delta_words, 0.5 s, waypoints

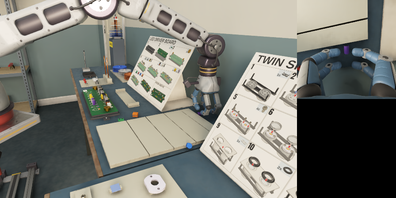R 217 326 687, 3 100 1, -24 0 97, 25, tips 19 -21 131, 18 21 130, -18 21 130, -18 -20 130. Base. Camera 339, 0 37 93, 100 0 0

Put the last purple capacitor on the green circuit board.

R down 15 tipaway 0t500500500i500500500m500500500r500500500 B500500500
